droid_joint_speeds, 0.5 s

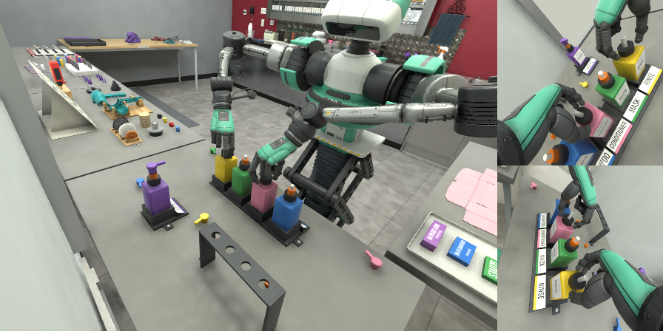R joints 120 71 -126 122 97 -39 -12, 430 -176 151, 0 -1 -100, 56 83 -1, 43, tips 15 17 125, 24 76 125, 6 76 125, -10 40 66, -22 39 60. L joints 109 38 -113 123 54 -55 72, 435 14 149, 0 0 -100, -88 47 0, 43, tips 15 -18 124, 24 -76 125, 6 -76 125, -10 -40 66, -22 -39 59. Torso joints 269. Base. Camera 901 392 561, -61 -59 -53, -73 68 8

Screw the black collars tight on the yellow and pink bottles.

[-0.65, -0.41, 0.73, -0.74, 0.92, -1.05, -2.17, 0.55, 0.000, 0.000, 0.000, 0.000, 0.000, 0.000, 0.000, 0.000, 0.000, 0.000, 0.000, 0.000, 0.000, 0.000, 0.000, -0.15, -0.59, 0.20, -0.29, 0.24, -1.25, 1.61, 0.56, 0.000, 0.000, 0.000, 0.000, 0.000, 0.000, 0.000, 0.000, 0.000, 0.000, 0.000, 0.000, 0.000, 0.000, 0.000, -0.003, 0.000, 0.000, 0.000]
